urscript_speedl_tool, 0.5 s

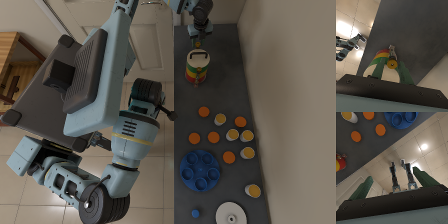R -85 649 225, 0 100 0, -37 0 -93, 110. L 114 760 666, 0 100 0, 97 0 23, 37. Base. Camera 943, -6 94 35, 100 6 0

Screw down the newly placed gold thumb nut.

speedl(in_tool([0.000, 0.000, 0.000, 0.00, 0.00, 0.00]), a=5) # right
rq_move(0) # right
speedl(in_tool([0.000, 0.000, 0.000, 0.00, 0.00, 0.01]), a=5) # left
rq_move(255) # left
set_base([0.000, 0.000, 0.000])
